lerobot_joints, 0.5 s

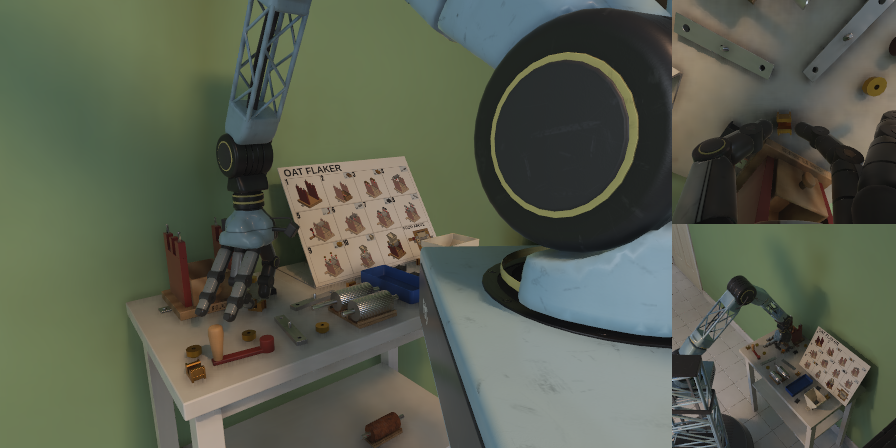R joints 58 43 7 106 -10 32 -115, 459 -512 834, 0 0 -100, 32 95 0, 29, tips 0 -27 175, 30 124 158, 0 25 178, -30 125 157. Torso joints 504. Base. Camera 216 295 1155, 9 -97 -22, -100 -9 -4
{"j1.pos": 57.7, "j2.pos": 43.1, "j3.pos": 7.4, "j4.pos": 105.6, "j5.pos": -9.8, "j6.pos": 31.9, "j7.pos": -115.1, "grip.pos": 19, "thumb_x.pos": 0.0, "thumb_y.pos": -27.5, "thumb_z.pos": 175.4, "index_x.pos": 30.3, "index_y.pos": 123.6, "index_z.pos": 158.1, "middle_x.pos": 0.0, "middle_y.pos": 24.9, "middle_z.pos": 178.1, "ring_x.pos": -30.3, "ring_y.pos": 124.7, "ring_z.pos": 157.0, "t1.pos": 504.3, "forward.pos": 0.0, "left.pos": 0.0, "turn_left.pos": 0.0}

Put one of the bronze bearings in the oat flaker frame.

{"j1.pos": 57.6, "j2.pos": 43.5, "j3.pos": 7.3, "j4.pos": 105.6, "j5.pos": -10.0, "j6.pos": 31.4, "j7.pos": -115.0, "grip.pos": 19, "thumb_x.pos": 0.0, "thumb_y.pos": -28.0, "thumb_z.pos": 175.5, "index_x.pos": 30.3, "index_y.pos": 124.9, "index_z.pos": 156.8, "middle_x.pos": 0.0, "middle_y.pos": 24.7, "middle_z.pos": 177.6, "ring_x.pos": -30.3, "ring_y.pos": 124.9, "ring_z.pos": 157.1, "t1.pos": 504.2, "forward.pos": 0.1, "left.pos": 0.0, "turn_left.pos": 0.0}
